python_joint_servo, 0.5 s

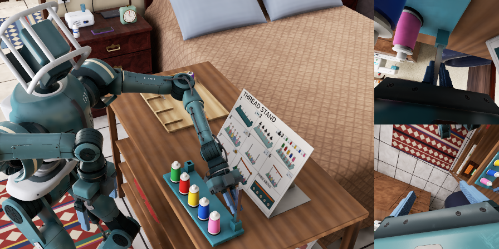R joints -21 137 34 99 -46 87 -149, 414 -290 368, 0 0 -100, 0 100 0, 110. L joints 81 35 -101 81 56 -20 34, 655 90 107, 66 -49 -57, 59 81 0, 13. Torso joints 368. Base. Camera 953 -899 1220, -35 72 -60, 90 43 0
right.servo_j([-0.360, 2.399, 0.586, 1.727, -0.808, 1.520, -2.608])
right.gripper.move(0.110)
left.servo_j([1.410, 0.610, -1.766, 1.419, 0.985, -0.351, 0.585])
left.gripper.move(0.013)
torso.move(0.368)
base.move(0.000, 0.000, 0.000)

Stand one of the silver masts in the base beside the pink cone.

right.servo_j([-0.362, 2.400, 0.587, 1.725, -0.808, 1.520, -2.609])
left.servo_j([1.380, 0.602, -1.760, 1.397, 0.954, -0.338, 0.590])
left.gripper.move(0.000)
